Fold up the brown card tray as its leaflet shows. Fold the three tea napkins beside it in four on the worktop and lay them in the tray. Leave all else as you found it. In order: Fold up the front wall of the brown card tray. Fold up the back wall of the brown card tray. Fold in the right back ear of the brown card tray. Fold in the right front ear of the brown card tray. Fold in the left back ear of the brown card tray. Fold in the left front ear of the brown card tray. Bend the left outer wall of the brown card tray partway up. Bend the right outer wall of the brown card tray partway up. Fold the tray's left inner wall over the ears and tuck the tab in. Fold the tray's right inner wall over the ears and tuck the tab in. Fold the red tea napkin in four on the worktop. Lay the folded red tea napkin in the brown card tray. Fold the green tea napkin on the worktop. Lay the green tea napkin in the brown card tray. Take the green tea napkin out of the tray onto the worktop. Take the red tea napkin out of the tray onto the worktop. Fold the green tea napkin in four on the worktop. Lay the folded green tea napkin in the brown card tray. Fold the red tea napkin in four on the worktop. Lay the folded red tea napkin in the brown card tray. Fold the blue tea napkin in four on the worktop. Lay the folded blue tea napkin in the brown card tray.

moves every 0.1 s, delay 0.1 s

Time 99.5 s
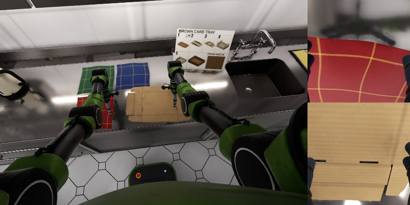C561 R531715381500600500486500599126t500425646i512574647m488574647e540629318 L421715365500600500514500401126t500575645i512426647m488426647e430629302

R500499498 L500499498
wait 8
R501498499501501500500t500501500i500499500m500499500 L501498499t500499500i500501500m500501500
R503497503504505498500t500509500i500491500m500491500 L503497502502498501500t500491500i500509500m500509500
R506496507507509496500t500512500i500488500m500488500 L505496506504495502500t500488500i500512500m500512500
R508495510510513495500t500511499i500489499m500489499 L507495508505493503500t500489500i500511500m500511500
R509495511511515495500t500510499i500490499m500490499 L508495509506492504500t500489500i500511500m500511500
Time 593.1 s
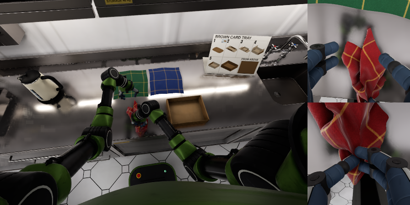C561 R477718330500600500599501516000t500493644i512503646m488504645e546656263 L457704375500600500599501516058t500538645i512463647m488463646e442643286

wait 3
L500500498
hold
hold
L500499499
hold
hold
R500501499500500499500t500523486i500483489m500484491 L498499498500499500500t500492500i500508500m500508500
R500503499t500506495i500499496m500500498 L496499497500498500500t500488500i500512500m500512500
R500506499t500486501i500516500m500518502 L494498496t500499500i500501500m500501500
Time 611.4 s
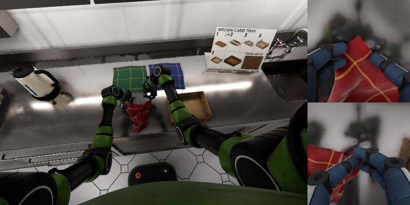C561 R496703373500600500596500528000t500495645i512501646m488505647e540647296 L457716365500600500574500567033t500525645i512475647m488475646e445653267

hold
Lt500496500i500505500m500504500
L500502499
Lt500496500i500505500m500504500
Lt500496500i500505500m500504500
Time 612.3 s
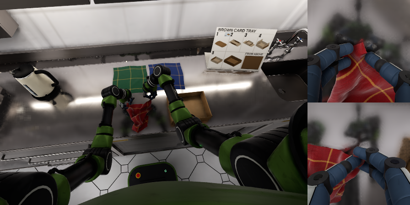C561 R496703374500600500596500528000t500495645i512501646m488505647e540647296 L457716365500600500574500567017t500517645i512484647m488482647e445653267

Lt500495500i500505500m500505500
L500502498i500505500m500505500
Lt500496500i500505500m500505500
Lt500496500i500505500m500505500
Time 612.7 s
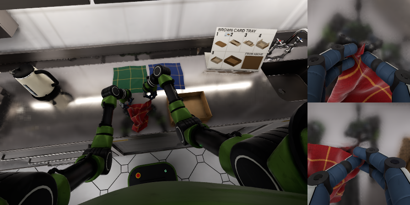C561 R496703374500600500596500528000t500495645i512501646m488505647e540647296 L457716365500600500574500567006t500512645i512490647m488488646e445653267

Lt500496501i500505500
Lt500496501i500505500m500504501
Lt500496501i500506500m500504501
Lt500495500m500505500
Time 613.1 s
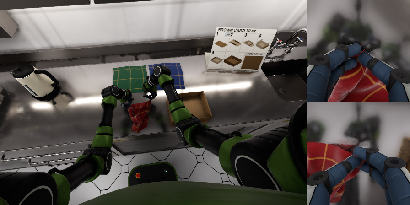C561 R496703374500600500596500528000t500495645i512501646m488505647e540647296 L457716365500600500574500567000t500507646i512495647m488492647e445653267

Lt500499499m500507499
Lt500497498i500504498m500503498
L500502498t500486493i500512494m500511495
Lt500475486i500520489m500518490
L500501499t500470480i500525485m500523487
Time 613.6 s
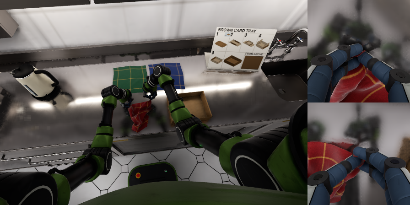C561 R496703374500600500596500528000t500495645i512501646m488505647e541647296 L457716365500600500574500567000t500506646i512497647m488495647e445653267

hold
L500501499t500474483
hold
L500502499
hold
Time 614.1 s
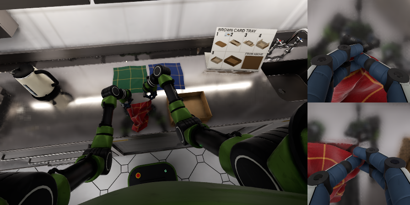C561 R496703373500600500596500528000t500495645i512501646m488505647e540647296 L457716365500600500574500567000t500502643i512497647m488500645e445653267

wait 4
L500501499
hold
hold
L500502499
hold
hold
hold
L500501499
hold
hold
L500498499
L499494499500501500500
L499490499500502500500
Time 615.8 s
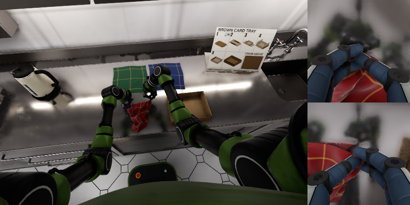C561 R496703374500600500596500528000t500495645i512501646m488505647e540647296 L457716365500600500574501567000t500502643i512497647m488500645e445653267

L498486499500503500500
L498483499500503500500
L498481499501503500500
L498481499501503500500
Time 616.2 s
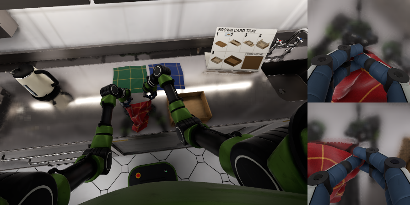C561 R496703373500600500596500528000t500495645i512501646m488505647e541647296 L456713365500600499576501565000t500502644i512497647m488500645e445653267

L499482500500503500500
L499485499
L499487500500502500500
L499491499
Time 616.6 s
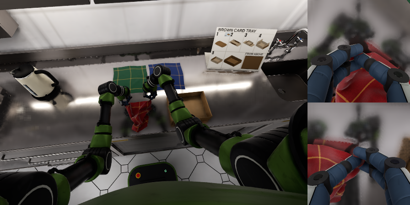C561 R496703373500600500596500528000t500495645i512501646m488505647e541647296 L456707365500600500578500563000t500502644i512497647m488500645e445653267

hold
hold
hold
hold
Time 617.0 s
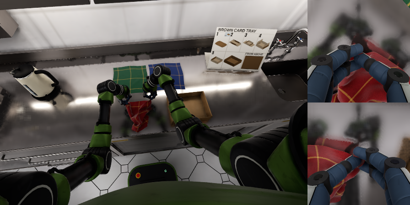C561 R496703373500600500596500528000t500495645i512501646m488505647e541647296 L455705365500600500578500562000t500502643i512497647m488500645e444653267

L498497499500501500500
L496495499500503500500
L493493500500504500500
L491491500500505500500
L489490499500506500500
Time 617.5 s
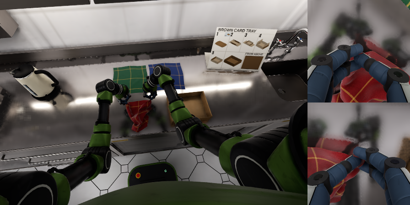C561 R496703373500600500596500528000t500495645i512501646m488505647e541647296 L454704365500600500580500560000t500502643i512497647m488500645e444653268

L488489499500506500500
L489489499500506500500
L489489499500506500500
L490490499500505500500
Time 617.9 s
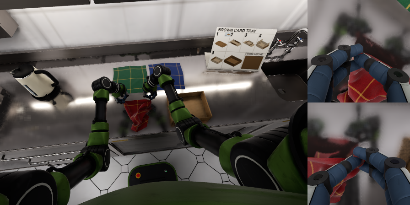C561 R496703373500600500596500528000t500495645i512501646m488505647e541647296 L451701365500600500584500555000t500502643i512497647m488500645e443652269

L492492499500505500500
Rm500474485 L495494500
hold
hold
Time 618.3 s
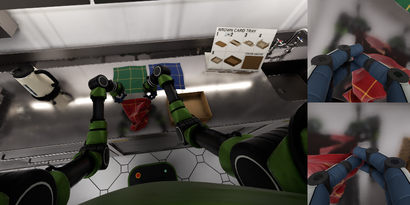C561 R496703373500600500596500528000t500495645i512501646m488505648e541647296 L448698365500600500586500550000t500502643i512497647m488500645e442652270

hold
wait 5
R500493499501500501500 L499494499501501500500
R501487500502500501500 L498489500502501501500
R501481501503500501500 L497484500503502501500
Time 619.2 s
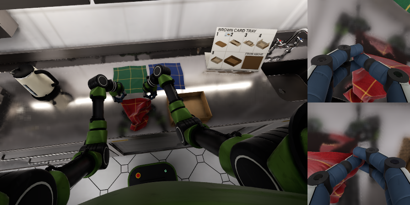C561 R496702373500600501596500528000t500496645i512501646m488505648e541647296 L448698365500600500587500550000t500502643i512497647m488500645e442652271

R501479501503500501500 L497482501503502502500
R501477502503501501500 L497481502503503502500
R501476502504501501500 L496480503503503502500
R501475503504501501500 L496479504504504502500
